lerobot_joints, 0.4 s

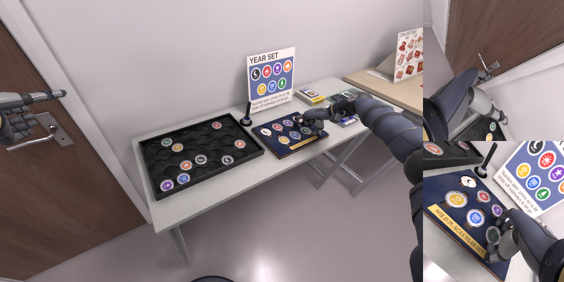R joints 69 51 -71 41 110 -58 -56, 654 -480 899, 0 0 -100, 83 56 0, 30, tips 16 16 107, 17 78 108, 7 45 63, -10 43 56, -22 42 51. L joints 79 74 -52 142 -129 103 -8, 483 321 1213, 89 -26 -37, -10 -91 40, 96, tips 15 12 123, 21 -106 124, 4 -106 125, -13 -107 122, -28 -104 102. Torso joints 713. Camera 130 -8 1426, 69 -7 -72, -10 -99 0
{"right_j1.pos": 69.4, "right_j2.pos": 51.2, "right_j3.pos": -71.4, "right_j4.pos": 41.1, "right_j5.pos": 110.1, "right_j6.pos": -57.9, "right_j7.pos": -56.1, "right_grip.pos": 32, "right_thumb_x.pos": 15.8, "right_thumb_y.pos": 16.1, "right_thumb_z.pos": 107.1, "right_index_x.pos": 16.7, "right_index_y.pos": 77.9, "right_index_z.pos": 107.8, "right_middle_x.pos": 6.7, "right_middle_y.pos": 44.9, "right_middle_z.pos": 63.2, "right_ring_x.pos": -10.1, "right_ring_y.pos": 43.3, "right_ring_z.pos": 55.6, "right_little_x.pos": -21.9, "right_little_y.pos": 41.7, "right_little_z.pos": 50.9, "left_j1.pos": 79.5, "left_j2.pos": 74.4, "left_j3.pos": -51.9, "left_j4.pos": 141.5, "left_j5.pos": -128.7, "left_j6.pos": 102.9, "left_j7.pos": -8.0, "left_grip.pos": 100, "left_thumb_x.pos": 15.0, "left_thumb_y.pos": 12.0, "left_thumb_z.pos": 123.1, "left_index_x.pos": 21.1, "left_index_y.pos": -105.7, "left_index_z.pos": 124.2, "left_middle_x.pos": 4.0, "left_middle_y.pos": -106.2, "left_middle_z.pos": 125.3, "left_ring_x.pos": -12.6, "left_ring_y.pos": -106.9, "left_ring_z.pos": 121.5, "left_little_x.pos": -28.1, "left_little_y.pos": -104.4, "left_little_z.pos": 102.2, "t1.pos": 712.9}

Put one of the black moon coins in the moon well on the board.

{"right_j1.pos": 72.6, "right_j2.pos": 56.2, "right_j3.pos": -72.4, "right_j4.pos": 55.2, "right_j5.pos": 105.0, "right_j6.pos": -58.1, "right_j7.pos": -43.8, "right_grip.pos": 32, "right_thumb_x.pos": 15.7, "right_thumb_y.pos": 16.0, "right_thumb_z.pos": 107.1, "right_index_x.pos": 15.8, "right_index_y.pos": 79.0, "right_index_z.pos": 107.2, "right_middle_x.pos": 6.6, "right_middle_y.pos": 42.5, "right_middle_z.pos": 70.9, "right_ring_x.pos": -10.1, "right_ring_y.pos": 40.7, "right_ring_z.pos": 63.1, "right_little_x.pos": -21.0, "right_little_y.pos": 39.4, "right_little_z.pos": 57.3, "left_j1.pos": 79.5, "left_j2.pos": 74.4, "left_j3.pos": -51.9, "left_j4.pos": 141.5, "left_j5.pos": -128.7, "left_j6.pos": 102.9, "left_j7.pos": -8.0, "left_grip.pos": 100, "left_thumb_x.pos": 15.0, "left_thumb_y.pos": 12.0, "left_thumb_z.pos": 123.1, "left_index_x.pos": 21.1, "left_index_y.pos": -105.6, "left_index_z.pos": 124.2, "left_middle_x.pos": 3.9, "left_middle_y.pos": -106.2, "left_middle_z.pos": 125.3, "left_ring_x.pos": -12.6, "left_ring_y.pos": -106.9, "left_ring_z.pos": 121.5, "left_little_x.pos": -28.2, "left_little_y.pos": -104.4, "left_little_z.pos": 102.2, "t1.pos": 712.9}
